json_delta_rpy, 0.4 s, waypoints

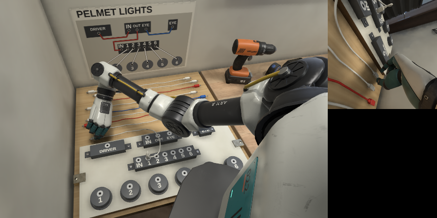R 516 -209 33, 37 38 -85, -65 76 6, 9, tips 15 29 125, 15 64 125, 6 43 74, -10 40 66, -22 39 60. Base. Camera 131 105 677, 24 -62 -74, -91 -40 4

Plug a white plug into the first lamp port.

{"arm": {"position": {"x": 0.1, "y": 0.4, "z": -18.6}, "rotation": {"roll": -0.1, "pitch": -0.1, "yaw": 0.5}, "grip": 0.09, "thumb": {"thumb_x": 0.4, "thumb_y": 0.5, "thumb_z": -1.0}, "index": {"index_x": -0.2, "index_y": -0.3, "index_z": -0.1}, "middle": {"middle_x": -0.1, "middle_y": 0.1, "middle_z": 0.2}, "ring": {"ring_x": 0.0, "ring_y": 0.0, "ring_z": -0.3}, "little": {"little_x": 0.4, "little_y": 0.0, "little_z": -0.6}}, "base": {"forward": 0.0, "left": -0.1, "turn_left": 0.0}}
